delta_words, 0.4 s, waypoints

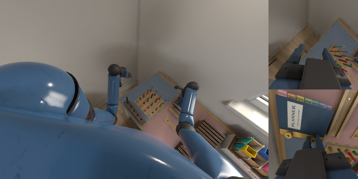R 419 765 351, 0 100 0, -48 0 -88, 20. L -66 590 495, 24 83 51, 95 -9 -31, 70. Base. Camera 1595, 0 86 52, 100 0 0

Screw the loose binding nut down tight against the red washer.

R up 1 cw 55 close 9 L right 0 B500500500
